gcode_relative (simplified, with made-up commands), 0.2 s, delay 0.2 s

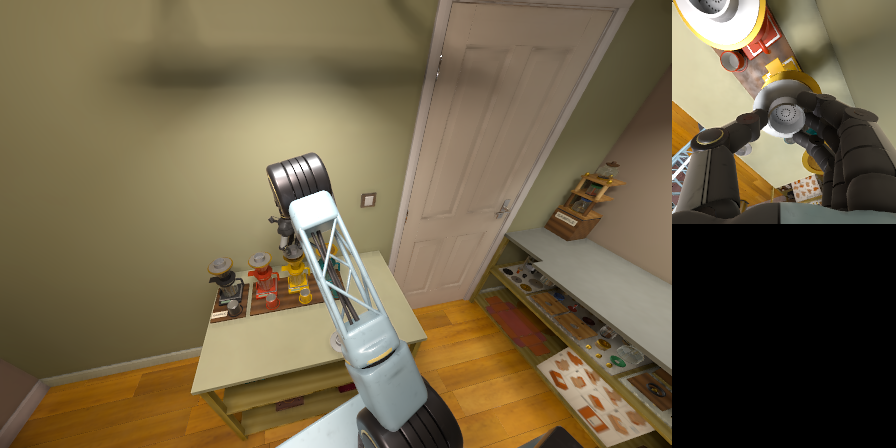R 843 -27 284, 0 0 -100, 63 -77 -1, 46, tips 0 -33 176, 30 24 177, 0 37 179, -30 25 176. Base. Camera 19 162 999, 73 -38 -58, -46 -89 0

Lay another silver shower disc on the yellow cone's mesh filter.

G91 G1 X-0.1 Y0.1 Z-0.3 A0.0 B0.0 C0.0 S31.5
M100 (thumb) 0.0 -2.3 1.0
M100 (middle) 0.0 1.6 0.9
